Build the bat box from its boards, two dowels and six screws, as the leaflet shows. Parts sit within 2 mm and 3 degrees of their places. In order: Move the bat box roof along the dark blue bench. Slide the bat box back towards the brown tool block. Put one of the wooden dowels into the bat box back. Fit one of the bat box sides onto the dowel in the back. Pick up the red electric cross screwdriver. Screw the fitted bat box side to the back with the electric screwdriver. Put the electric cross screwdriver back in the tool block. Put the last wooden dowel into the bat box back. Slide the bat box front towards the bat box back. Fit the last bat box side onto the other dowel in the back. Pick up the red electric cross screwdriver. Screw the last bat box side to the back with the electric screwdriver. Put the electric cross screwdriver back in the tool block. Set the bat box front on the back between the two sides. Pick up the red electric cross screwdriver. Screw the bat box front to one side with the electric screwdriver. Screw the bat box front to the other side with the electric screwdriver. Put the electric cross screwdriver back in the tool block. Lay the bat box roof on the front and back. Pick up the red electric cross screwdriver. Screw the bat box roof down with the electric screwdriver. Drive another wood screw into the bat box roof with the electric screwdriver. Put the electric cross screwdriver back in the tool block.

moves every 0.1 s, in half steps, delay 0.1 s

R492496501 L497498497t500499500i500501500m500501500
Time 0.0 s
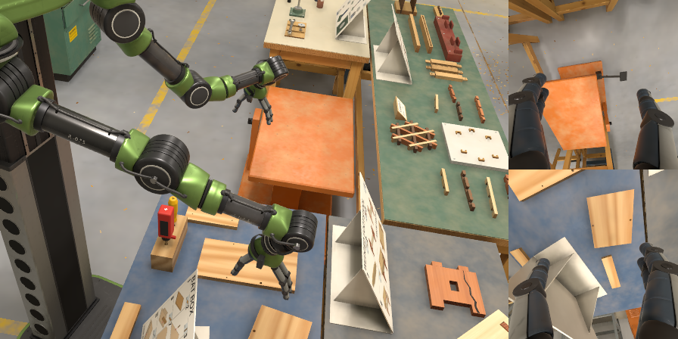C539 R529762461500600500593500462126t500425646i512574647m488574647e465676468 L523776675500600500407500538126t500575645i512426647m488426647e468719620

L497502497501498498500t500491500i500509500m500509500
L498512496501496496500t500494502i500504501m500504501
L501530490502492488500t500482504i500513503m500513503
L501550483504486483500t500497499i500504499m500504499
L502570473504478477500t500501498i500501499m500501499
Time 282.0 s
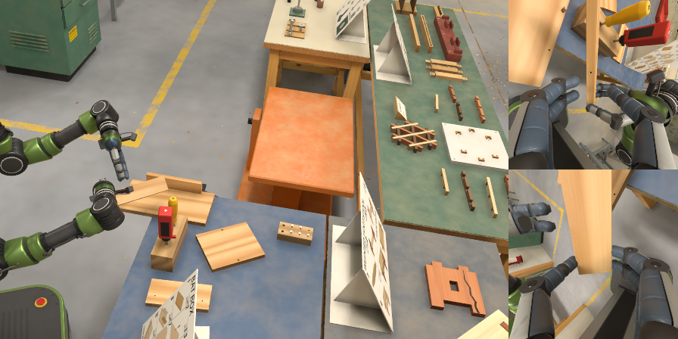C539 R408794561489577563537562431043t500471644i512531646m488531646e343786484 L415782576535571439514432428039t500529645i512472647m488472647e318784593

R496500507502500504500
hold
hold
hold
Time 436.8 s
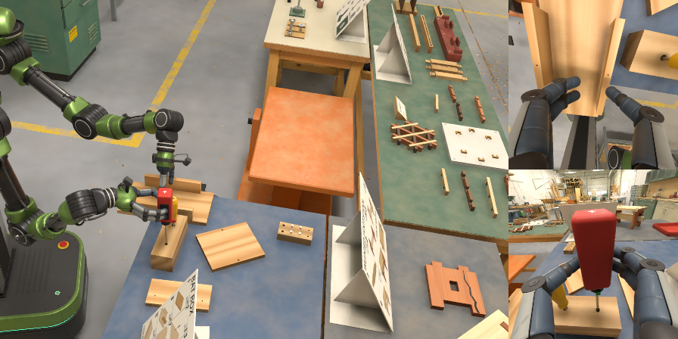C539 R457770531599514492492496400035t500476642i512528647m488528647e342819547 L451795583500600501494501400036t500527645i512473646m488474646e378769632

R497536503
R497544503
R497550503
R496554502
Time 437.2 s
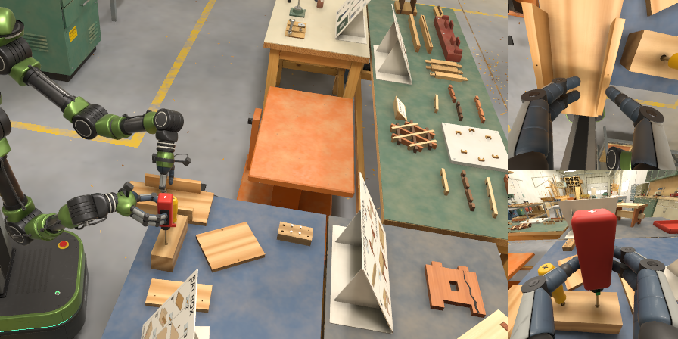C539 R457777531599515492492496400035t500476642i512528647m488528647e338820550 L451795583500600501494501400036t500527645i512473646m488474646e378769632

R497548500
R497540500
R497526500
R497516503
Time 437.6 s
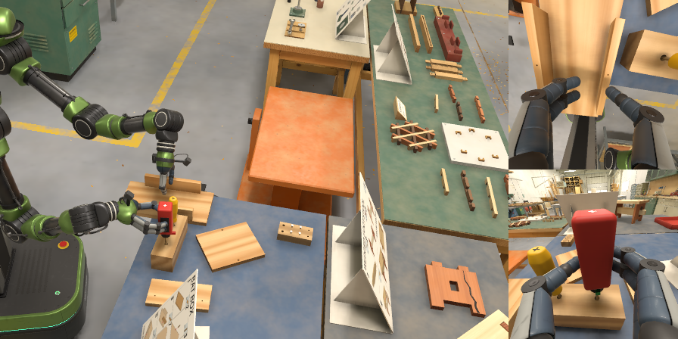C539 R457785531599515492492496400035t500476642i512528647m488528647e334821552 L451795583500600501494501400036t500527645i512473646m488474646e378769632

hold
hold
hold
R497498500t500525490i500477494m500478493
Rt500509497i500492498m500492498
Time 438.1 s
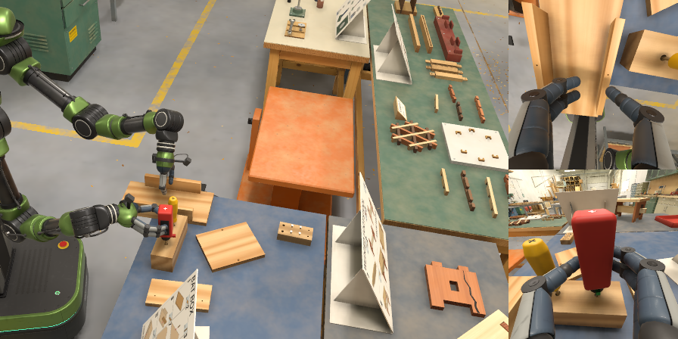C539 R457786531599515492492496400035t500476643i512529648m488528647e334821552 L451795583500600501494501400036t500527645i512473646m488474646e378769632

Rt500499500i500501500m500501500
Rt500498500i500502500m500502500
Rt500497500i500503500m500503500
Rt500497500i500503500m500504500
Rt500489501i500508499m500508499
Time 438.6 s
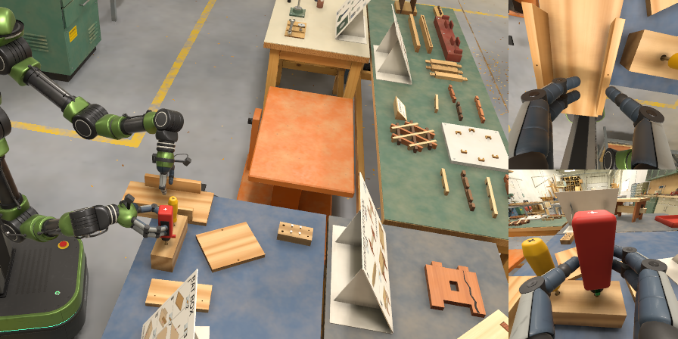C539 R457786531599515492492496400042t500473643i512532648m488531647e334821552 L451795583500600501494501400036t500527645i512473646m488474646e378769632

Rt500490502i500506499 L499498502
R499498502t500492502m500504499
Rm500501500
Rt500498501
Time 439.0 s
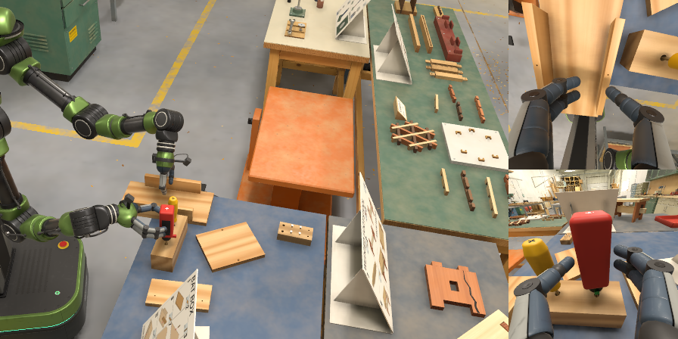C539 R457786531599515492492496400059t500462645i512538647m488538646e334821552 L451795583500600501494501400036t500527645i512473646m488474646e378769632

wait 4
R493498502
R487496502
R473494504
R459492505
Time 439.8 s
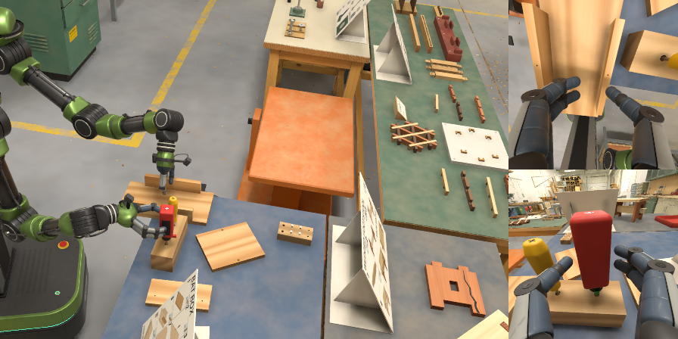C539 R456786531599515492493496400060t500461645i512538647m488538647e333821552 L451795583500600501494501400036t500527645i512473646m488474646e378769632

R447490507
R441490508
R449490507
R462492505
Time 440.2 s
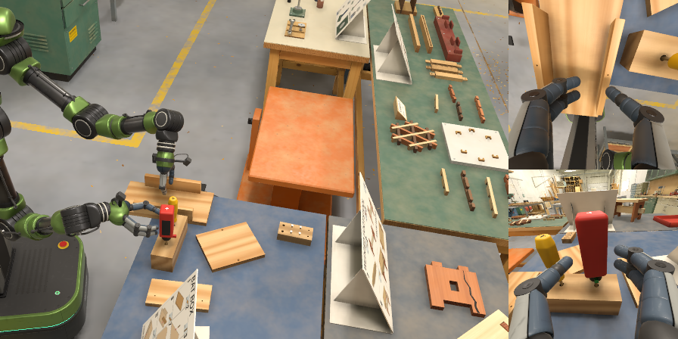C539 R448785531599515492492496400060t500461645i512538647m488538647e327822555 L451795583500600501494501400036t500527645i512473646m488474646e378769632

R477496502
hold
hold
R497496503
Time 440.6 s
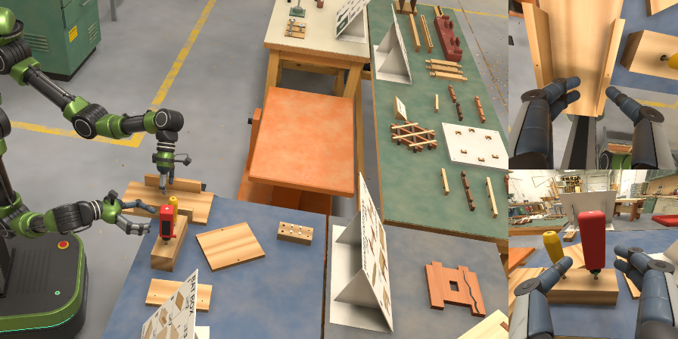C539 R444784532599515492493496400060t500461645i512538647m488538647e325822556 L451795583500600501494501400036t500527645i512473646m488474646e378769632

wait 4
R497494500 L496494502
R497486500e500488500 L497486503e502486501
R497476500e500478500 L499476502e502476501
R499464502e500464500 L499464502e502462501
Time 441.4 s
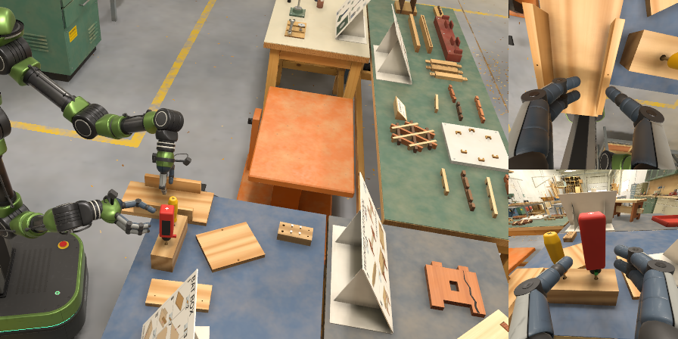C539 R444783532599515492492496400060t500461645i512538647m488538647e325820556 L451794583500600501494501400036t500527645i512473646m488474646e378767632

R497456503e500456500 L497454500e500454500
R497446503e501450498 L496444502e503446500
R497436503e505446497 L496436502e503440500
R497432500e507444495 L497434503e503438500
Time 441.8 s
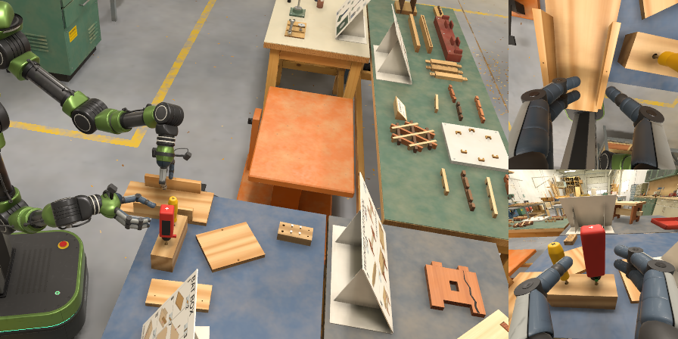C539 R444776532599515492492496400060t500461645i512538647m488538647e325813556 L451786583500600501494501400036t500527645i512473646m488474646e378760632

R499432502e505444497 L499434502e503438500
R497438500e504444498 L499438502e503440500
R499442502e501444498 L497440500e503442500
R497442503e500444500 L496442502e502442501
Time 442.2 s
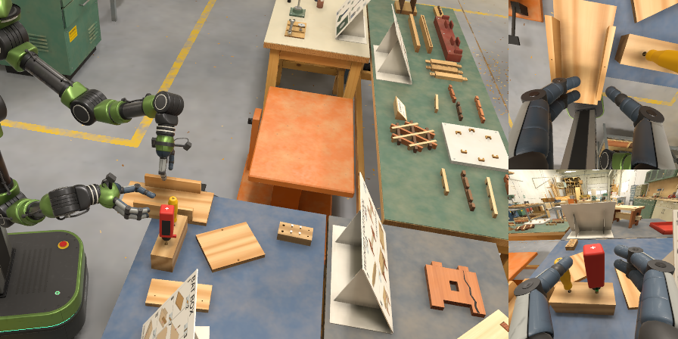C539 R444766532599515492492496400060t500461645i512538647m488538647e326804555 L451776583500600501494501400036t500527645i512473646m488474646e378750632

R497442503e500444500 L496442502e502440501
R496444502e500444500 L497444503e502442501
R497442500e501444498 L497442503e502442501
R497444500e501444498 L499444502e502442501
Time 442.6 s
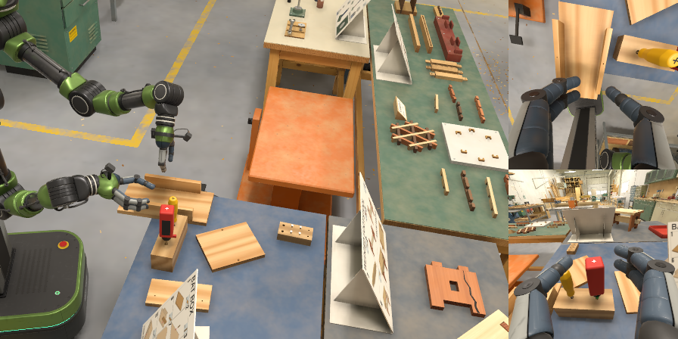C539 R444757532599515492492496400060t500461645i512538647m488538647e326795555 L451767583500600501494501400036t500527645i512473646m488474646e378741632

R499444502e501444498 L499444502e502442501
R497442503e501444498 L497442500e503442500
R497442503e501444498 L496442502e502442501
R497440503e501444498 L496440502e502440501
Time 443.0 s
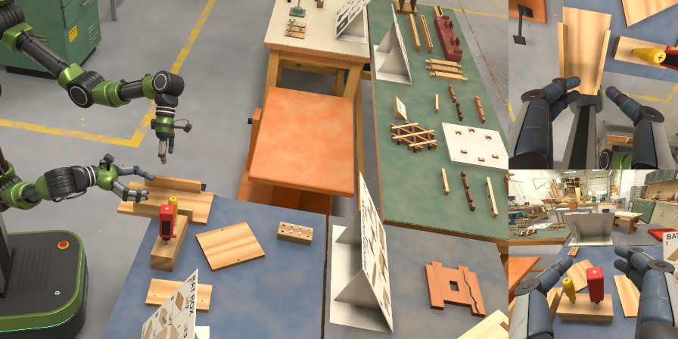C539 R444748532599515492492496400060t500461645i512538647m488538647e326786555 L451758582500600501494501400036t500527645i512473646m488474646e378732632

R497442500e501444498 L497442503e502442501
R497444500e500444500 L497444503e502442501
R497444500e500444500 L497444503e502442501
R497442503e501444498 L497442500e502440501
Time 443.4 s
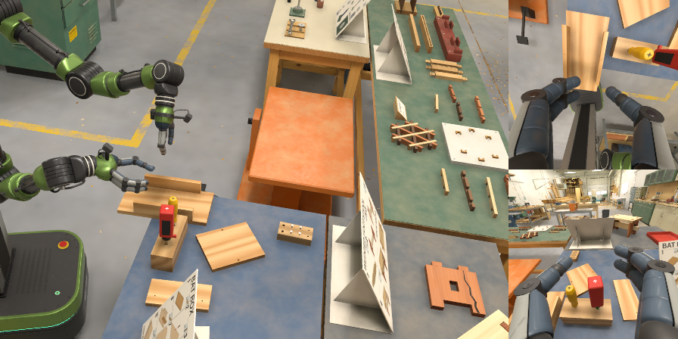C539 R444739532599515492492496400060t500461645i512538647m488538647e326777555 L451749583500600501494501400036t500527645i512473646m488474646e378723632

R497440503e503444500 L497440500e503440500
R497440503e503444500 L497440500e503440500
R497442500e501444498 L497442503e502442501
R497444500e500444500 L497446503e502444501
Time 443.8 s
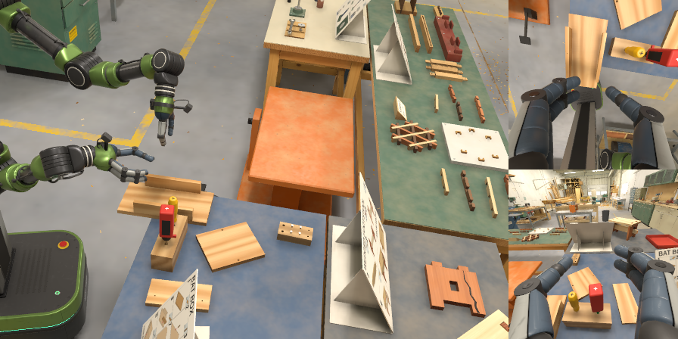C539 R444730532599515492492496400060t500461645i512538647m488538647e326768555 L451740582500600501494501400036t500527645i512473646m488474646e378714632

R497444500e500444500 L497446503e502444501
R497442503e500444500 L496444502e502442501
R497442503e500444500 L496442502e502440501
R497442503e501444498 L496440502e503440500
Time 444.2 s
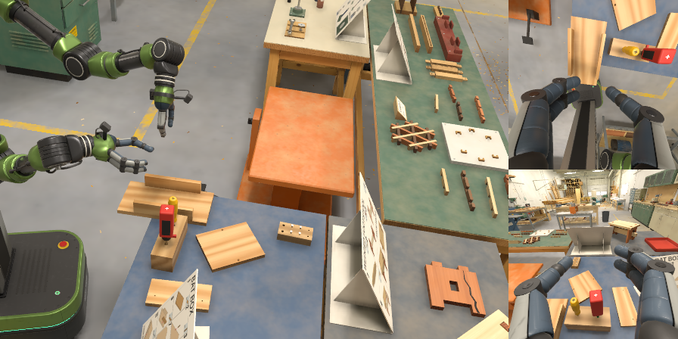C539 R444721532599515492492496400060t500461645i512538647m488538647e326758555 L451731583500600501494501400036t500527645i512473646m488474646e378705632

R496444502e500444500 L496442502e502442501
R496450502e499444502 L497448503e502444501
R496458502e495448503 L497458503e499450502
R499468502e496460502 L497470503e499462502
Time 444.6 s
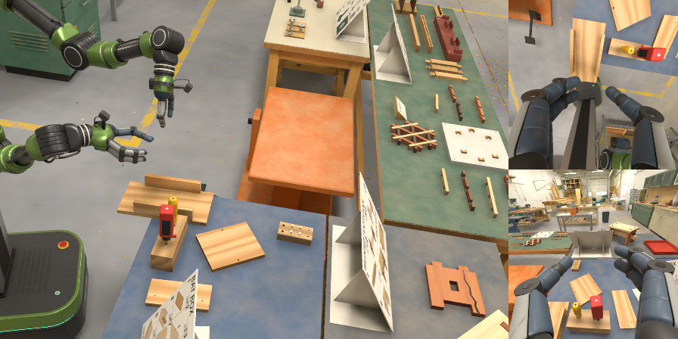C539 R444712532599515492493496400060t500461645i512538647m488538647e325750556 L451722582500600501494501400036t500527645i512473646m488474646e378696632

R499480502
hold
hold
L497496500
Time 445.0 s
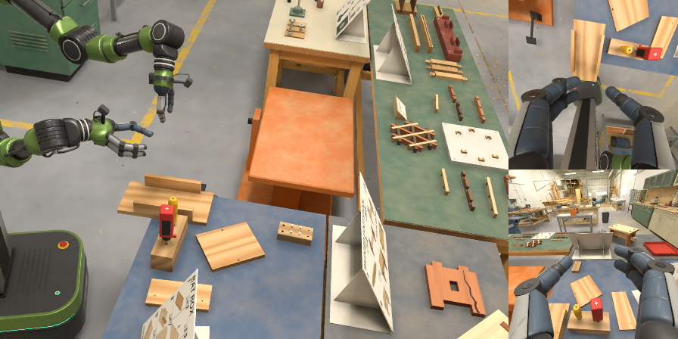C539 R444710532599515492493496400060t500461645i512538647m488538647e325747556 L451720583500600501494501400036t500527645i512473646m488474646e378694632

B502500499
B508500496
B516500491
B524500486
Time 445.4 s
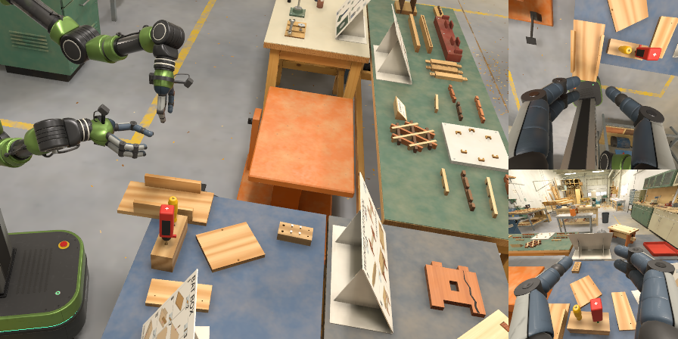C539 R445709531599515491492496400060t500461645i512538647m488538647e328747556 L452719582501600501493501400036t500527645i512473646m488474646e381694632

B531500482
B538500479
R500498503 B545500476
B550500473
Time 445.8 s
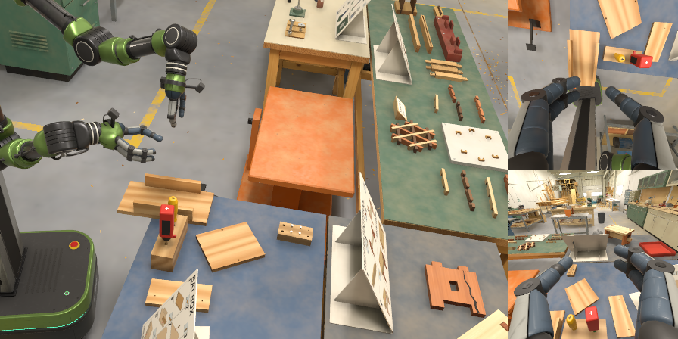C539 R455710525598515486486496401060t500461645i512538647m488538647e339747557 L464720575500600501488501401036t500527645i512473646m488474646e397694629

B553500470
B556499468
B558499467
B558499467
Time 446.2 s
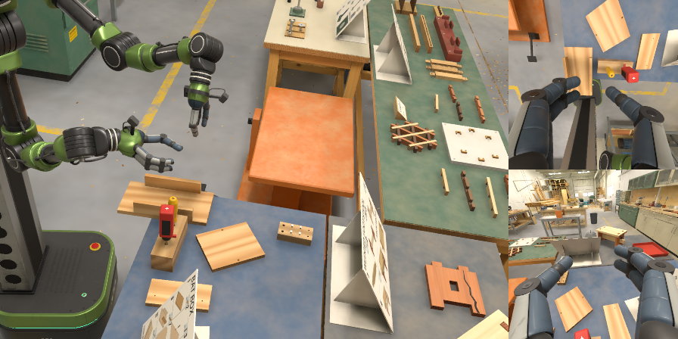C539 R469709515596515478478496403060t500461645i512538647m488538647e357747556 L483720564500600501479501402036t500527645i512473646m488474646e421694623

B557499468
B556499469
B553500470
B548500473
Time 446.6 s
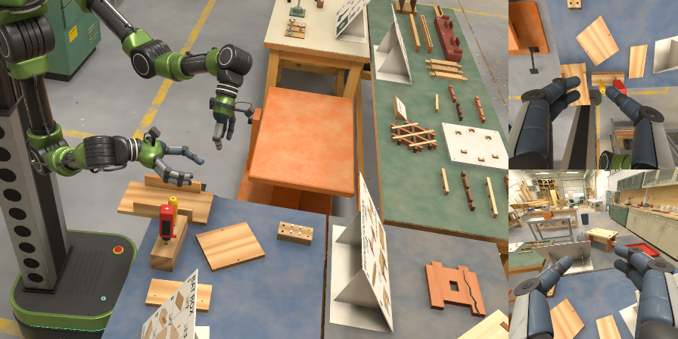C539 R483709503594515469469496405060t500461645i512538647m488538647e374747555 L501720550500600501470501405036t500527645i512473646m488474646e444694615

B543500476
B537500479
B530500483
B523500487
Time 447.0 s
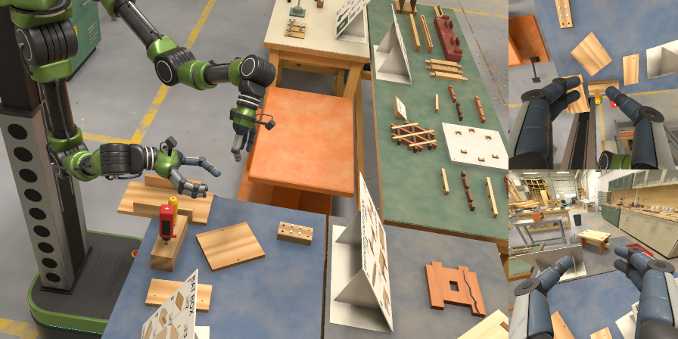C539 R492710493592515463463496407060t500461645i512538647m488538647e386747552 L514720540500600501464501407036t500527645i512473646m488474646e460694609

B515500492
hold
hold
hold
